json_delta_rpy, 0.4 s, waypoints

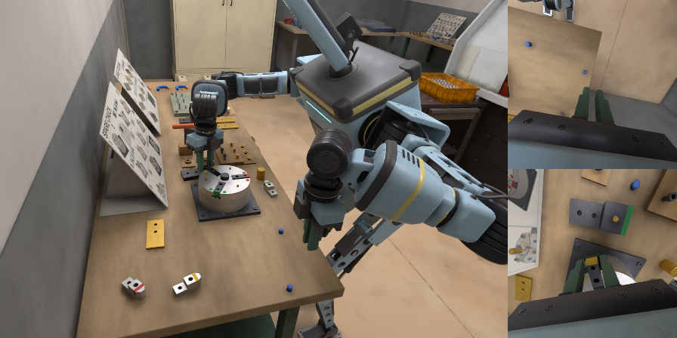R 513 -55 84, 1 1 -100, -87 -50 -1, 29. L 379 427 182, -1 0 -100, 1 100 0, 12. Base. Camera 672 862 661, -29 -80 -53, -95 29 8

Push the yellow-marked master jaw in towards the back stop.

{"right": {"position": {"x": 4.5, "y": -8.5, "z": 1.7}, "grip": 0.32}, "left": {"position": {"x": 0.0, "y": 0.0, "z": -0.2}}}
